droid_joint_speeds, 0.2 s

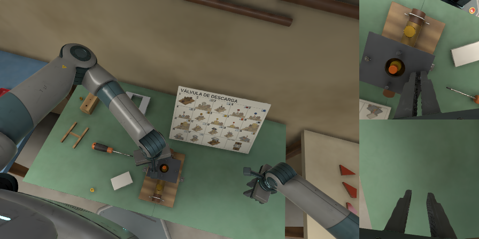R joints 85 72 -121 119 69 -60 -30, 427 -434 148, 0 0 -100, 99 -12 0, 31. L joints 75 10 -113 119 64 -76 -27, 371 -24 139, 0 0 -100, -61 79 0, 7. Torso joints 925. Base. Camera 165 -131 1037, 45 8 -89, 36 -93 10

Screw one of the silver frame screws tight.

[0.00, 0.00, 0.00, 0.00, 0.00, 0.00, 0.00, 0.76, 0.08, -0.03, -0.09, 0.00, 0.03, 0.10, -0.45, 1.00, 0.000, 0.000, 0.000, 0.00]
